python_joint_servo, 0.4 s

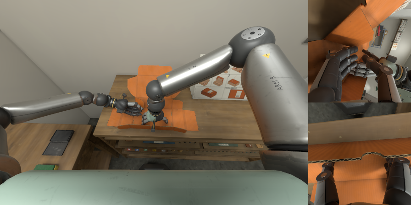R joints 104 8 -117 115 -63 -6 108, 417 -2 19, 13 2 -99, 4 100 2, 126, tips 0 -75 145, 23 73 147, 0 74 146, -23 74 146. L joints 71 58 -101 100 -20 38 -132, 482 91 50, -5 -92 -38, -2 -38 93, 10, tips 0 15 145, 23 -13 146, 0 -13 147, -23 -13 147. Torso joints 737. Base. Head 0 53. Camera 126 1 596, 60 0 -80, 0 -100 0
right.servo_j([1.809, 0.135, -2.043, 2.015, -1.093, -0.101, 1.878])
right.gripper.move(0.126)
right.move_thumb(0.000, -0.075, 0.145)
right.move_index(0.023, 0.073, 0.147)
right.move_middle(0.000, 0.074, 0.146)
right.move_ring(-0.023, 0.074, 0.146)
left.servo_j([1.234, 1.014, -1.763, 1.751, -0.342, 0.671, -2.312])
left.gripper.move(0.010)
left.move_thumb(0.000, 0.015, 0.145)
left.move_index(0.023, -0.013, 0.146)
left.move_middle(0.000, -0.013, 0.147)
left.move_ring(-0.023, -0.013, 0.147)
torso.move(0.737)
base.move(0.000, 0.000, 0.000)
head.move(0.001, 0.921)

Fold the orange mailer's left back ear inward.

right.servo_j([1.792, 0.098, -2.066, 1.991, -1.106, -0.115, 1.886])
right.gripper.move(0.116)
right.move_thumb(0.000, -0.069, 0.147)
right.move_index(0.023, 0.059, 0.151)
right.move_ring(-0.023, 0.074, 0.147)
left.servo_j([1.251, 1.022, -1.789, 1.751, -0.329, 0.683, -2.309])
left.gripper.move(0.011)
left.move_index(0.023, -0.013, 0.147)
left.move_ring(-0.023, -0.014, 0.147)
torso.move(0.736)
